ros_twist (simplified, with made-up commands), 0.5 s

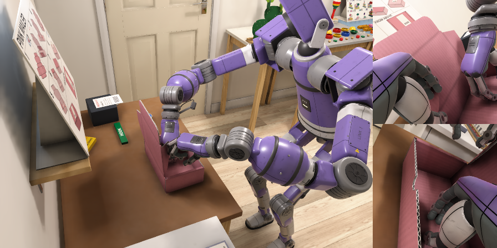R 596 -40 816, 1 0 -100, 46 89 1, 19, tips 16 30 123, 23 64 124, 6 65 125, -10 41 64. L 624 86 924, 28 -32 -91, -60 68 -42, 31, tips 15 -24 124, 25 -71 126, 6 -68 125, -10 -40 66. Base. Camera 891 691 1538, -35 -73 -59, -91 41 2

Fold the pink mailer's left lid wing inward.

right_twist: {linear: {x: 0.000, y: 0.000, z: 0.000}, angular: {x: 0.00, y: 0.00, z: 0.00}}
right_gripper: {position: 0.024}
right_thumb: {thumb_x: 0.000, thumb_y: 0.000, thumb_z: 0.000}
right_index: {index_x: 0.000, index_y: 0.000, index_z: 0.000}
right_middle: {middle_x: 0.000, middle_y: 0.000, middle_z: 0.000}
right_ring: {ring_x: 0.000, ring_y: 0.000, ring_z: 0.000}
left_twist: {linear: {x: -0.090, y: -0.039, z: 0.000}, angular: {x: 0.00, y: 0.00, z: 0.00}}
left_gripper: {position: 0.031}
left_thumb: {thumb_x: 0.000, thumb_y: 0.000, thumb_z: 0.000}
left_index: {index_x: -0.002, index_y: 0.002, index_z: 0.000}
left_middle: {middle_x: 0.000, middle_y: -0.002, middle_z: 0.001}
left_ring: {ring_x: 0.000, ring_y: 0.000, ring_z: 0.000}
cmd_vel: {linear: {x: 0.000, y: 0.000}, angular: {z: 0.000}}
